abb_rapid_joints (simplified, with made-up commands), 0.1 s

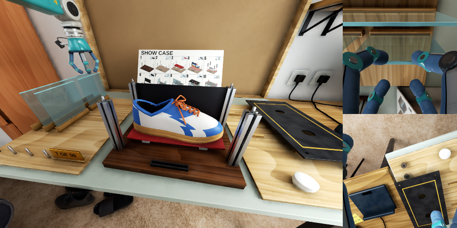R joints 71 85 -45 123 107 -101 10, 362 -334 312, 1 0 -100, 69 73 1, 126, tips 0 -71 123, 96 0 108, 0 71 123, -96 0 109. L joints 71 79 -81 48 -73 82 48, 478 649 186, 0 -2 -100, 42 91 -2, 40, tips 0 27 123, 27 0 123, 0 -27 123, -27 0 123. Torso joints 438. Base. Head 28 32. Camera 157 42 293, 76 39 -52, 46 -89 0
T_ROB_R: MoveAbsJ [70.5,85.0,-45.5,122.6,106.9,-100.6,10.4], v10, fine, tool0;
T_ROB_R: g_MoveTo 126.1;
T_ROB_R: Set_thumb [0.0,-71.2,123.3];
T_ROB_R: Set_index [96.2,0.0,108.3];
T_ROB_R: Set_middle [0.0,70.7,123.3];
T_ROB_R: Set_ring [-95.9,0.0,108.7];
T_ROB_L: MoveAbsJ [71.4,79.2,-81.0,48.2,-72.9,82.1,48.3], v10, fine, tool0;
T_ROB_L: g_MoveTo 40.3;
T_ROB_L: Set_thumb [0.0,26.9,122.9];
T_ROB_L: Set_index [26.7,0.0,122.7];
T_ROB_L: Set_middle [0.0,-26.8,122.9];
T_ROB_L: Set_ring [-26.6,0.0,123.1];
Set_torso [437.8];
Set_base [0.0,0.0,0.0];
Set_head [27.5,31.6];

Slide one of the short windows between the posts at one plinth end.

T_ROB_R: Set_index [95.8,0.0,108.6];
T_ROB_R: Set_middle [0.0,70.6,123.4];
T_ROB_R: Set_ring [-95.3,0.0,109.4];
T_ROB_L: MoveAbsJ [70.7,78.7,-81.1,47.8,-72.9,81.2,48.0], v80, fine, tool0;
T_ROB_L: g_MoveTo 40.5;
T_ROB_L: Set_thumb [0.0,27.0,122.9];
T_ROB_L: Set_index [26.8,0.0,122.7];
T_ROB_L: Set_middle [0.0,-26.9,122.8];
T_ROB_L: Set_ring [-26.9,0.0,123.1];
Set_base [-0.1,0.0,0.0];
Set_head [27.4,31.5];
